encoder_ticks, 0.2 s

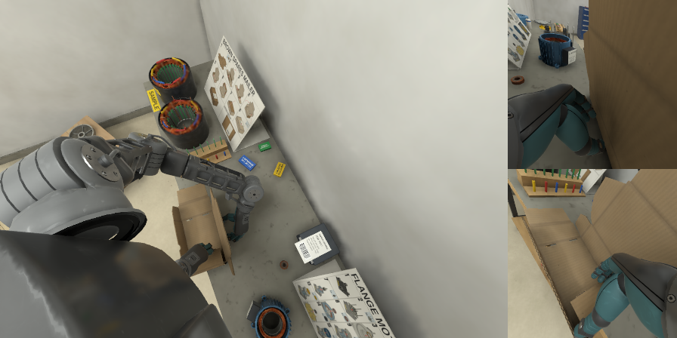R joints -20 1 -82 87 -41 -76 73, 3 153 75, -26 -5 -97, 93 24 -26, 87, tips 15 -4 124, 22 98 126, 4 98 125, -12 100 121. L joints 7 37 -57 88 74 -83 -58, 150 184 56, -60 31 -74, 29 94 16, 42, tips 15 -19 124, 21 -75 126, 4 -75 125, -12 -76 122. Torso joints 612. Base. Head 55 69. Camera 192 46 930, 21 30 -93, 82 -57 0
1816,2056,1118,3036,1581,1186,2882,87,15,-4,124,22,98,126,4,98,125,-12,100,121,2131,2473,1400,3044,2888,1108,1393,42,15,-19,124,21,-75,126,4,-75,125,-12,-76,122,612,0,0,2048,2673,2830

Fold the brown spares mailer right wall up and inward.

1803,2060,1093,2997,1473,1209,3014,87,15,-4,124,21,98,126,4,98,125,-13,99,122,2133,2475,1401,3049,2889,1105,1398,42,15,-18,124,21,-75,126,4,-75,126,-12,-75,122,612,0,0,2048,2673,2830
